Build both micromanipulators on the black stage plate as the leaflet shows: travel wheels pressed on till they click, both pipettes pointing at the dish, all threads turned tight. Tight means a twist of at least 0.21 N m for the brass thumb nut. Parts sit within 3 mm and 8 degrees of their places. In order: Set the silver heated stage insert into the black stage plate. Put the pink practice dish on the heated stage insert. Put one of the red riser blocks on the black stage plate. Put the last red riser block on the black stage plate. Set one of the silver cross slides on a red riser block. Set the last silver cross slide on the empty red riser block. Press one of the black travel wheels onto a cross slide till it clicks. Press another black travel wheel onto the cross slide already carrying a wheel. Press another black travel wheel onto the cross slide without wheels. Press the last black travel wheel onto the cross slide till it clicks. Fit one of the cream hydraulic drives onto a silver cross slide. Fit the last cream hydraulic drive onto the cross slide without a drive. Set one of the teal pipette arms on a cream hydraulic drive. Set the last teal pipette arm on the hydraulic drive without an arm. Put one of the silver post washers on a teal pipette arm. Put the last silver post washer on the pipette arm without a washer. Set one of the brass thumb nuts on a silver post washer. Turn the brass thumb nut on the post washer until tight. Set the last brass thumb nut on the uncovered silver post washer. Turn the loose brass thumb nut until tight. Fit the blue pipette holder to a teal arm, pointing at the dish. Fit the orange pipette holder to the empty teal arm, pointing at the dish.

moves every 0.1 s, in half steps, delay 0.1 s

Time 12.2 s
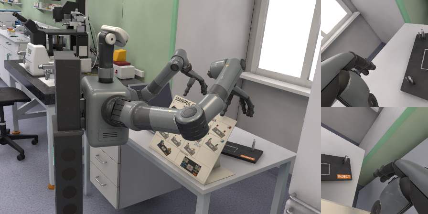C518 R588606577500600500594500533096t517487622i529606624m506607625r482607621e532589492 L556613670501600500406501466096t517513622i529394623m506393625r482393621e479633690

hold
E510503
E535512
E568522
E597532
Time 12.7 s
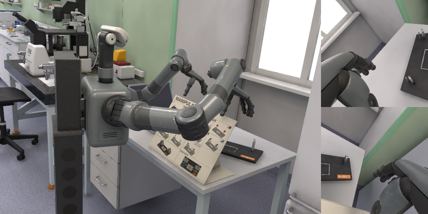C518 R588606577500600500594500533096t517487622i529606624m506607625r482607621e532589492 L556613670501600500406501466096t517513622i529394623m506393625r482393621e479633689

E610536
E604534
E578525
hold
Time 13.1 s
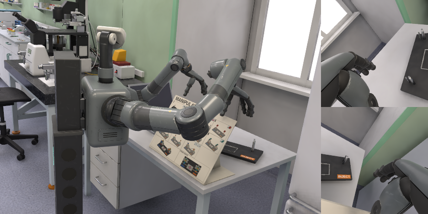C518 R588606577500600500594500533096t517487622i529606624m506607625r482607621e532589492 L556613670501600500406501466096t517513622i529394623m506393625r482393621e479633689

hold
hold
hold
hold
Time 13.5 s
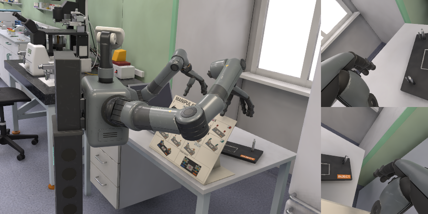C518 R588606577500600500594500533096t517487622i529606624m506607625r482607621e532589492 L556613670501600500406501466096t517513622i529394623m506393625r482393621e479633690

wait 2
R500498500 L500498500
R500490500e500490500 L500490500e500490500
R500476500e500476500 L500476500e500476500
R498464500e500464500 L498464500e500464500
R498454500e500458500 L498456500e502458500
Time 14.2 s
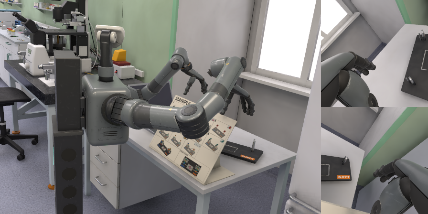C518 R588601577500600500594500533096t517487622i529606624m506607625r482607621e532585492 L556608670501600500406501466096t517513622i529394623m506393625r482393621e480628690

R500450500e502456502 L500450500e504454499
R500452500e500456502 L500450500e504452499
R500456500e500458500 L500456500e500456500
R500456500e500458500 L500456500e500456500
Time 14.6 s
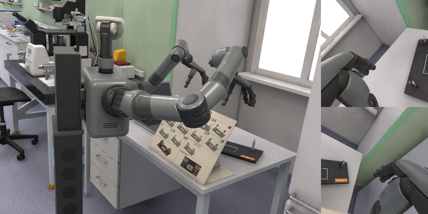C518 R588592577500600500594500533096t517487622i529606624m506607625r482607621e532575492 L556598670501600500406501466096t517513622i529394623m506393625r482393621e480618689

R500456500e500456500 L500456500e500456500
R500456500e500456500 L498458500e500458500
R500458500e500458500 L498458500e500460500
R500458500e500460500 L500458500e500458500
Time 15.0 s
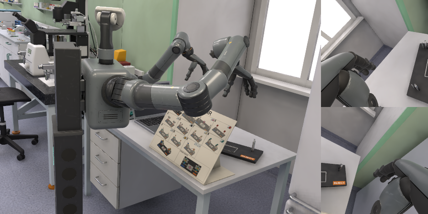C518 R588582577500600500594500533096t517487622i529606624m506607625r482607621e532566492 L555589670501600500406501466096t517513622i529394623m506393625r482393621e480609689

R498460500e500458498 L500460500e498458500
R498458500e500456500 L500458500e500456500
R500458500e500458500 L500458500e500458500
R500458500e500458500 L500458500e500460500
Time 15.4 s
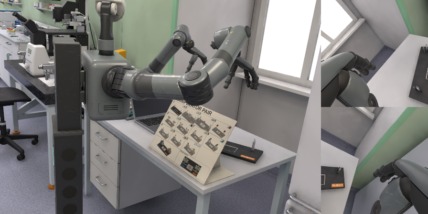C518 R588573577500600500594500533096t517487622i529606624m506607625r482607621e532557492 L556580670501600500406501466096t517513622i529394623m506393625r482393621e480600689

R500460500e500460500 L500462500e498460500
R500468500e497462496 L500468500e494464501
R500480500e497472496 L498480500e494476501
hold
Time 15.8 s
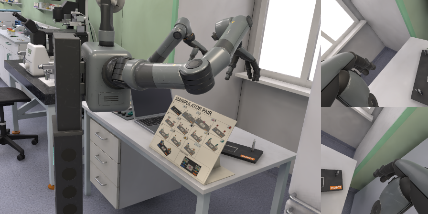C518 R588565577500600500594500533096t517487622i529606623m506607625r482607621e532549492 L555572670501600500406501466096t517513622i529394623m506393625r482393621e479592690

L500498500
hold
R500498500
hold
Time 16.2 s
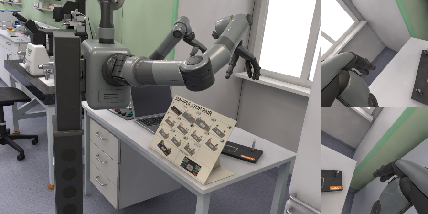C518 R588566577500600500594500533096t517487622i529606624m506607625r482607621e532549492 L556572671501600500406501466096t517513622i529394623m506393625r482393621e479592690

hold
B500500505
B500500514
B500500524
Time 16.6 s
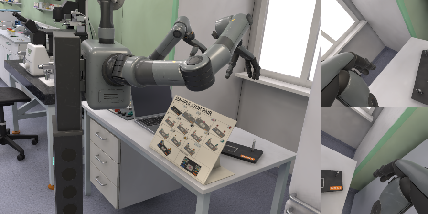C518 R588565579500600500594500534096t517487622i529606624m506607625r482607621e533549493 L554572672501600500406501465096t517513622i529394623m506393625r482393621e478592690

B500500534
R498498504 B500500542
R498498504 B500500549
L498500502 B500500555
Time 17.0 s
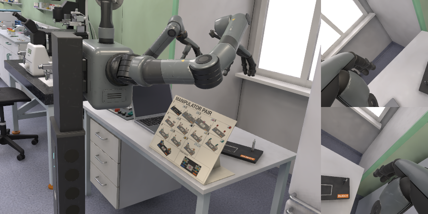C518 R587565601500600500588500547096t517487622i529606624m506607625r482607621e543549506 L540572688501600500412501452096t517513622i529394623m506393625r482393621e465592694

L498500502 B500500562
R498500502 B500500568
L498498502 B500500573
B500500577
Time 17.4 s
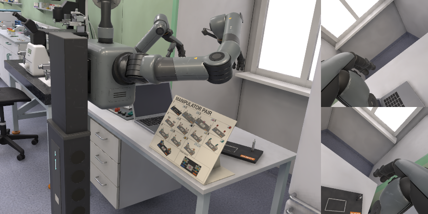C518 R581565627500600500579500562096t517487622i529606624m506607625r482607621e556549528 L519572705501600500422501437096t517513622i529394623m506393625r482393621e441592698

B500500580
L498500499 B500500582
B500500583
B500500584
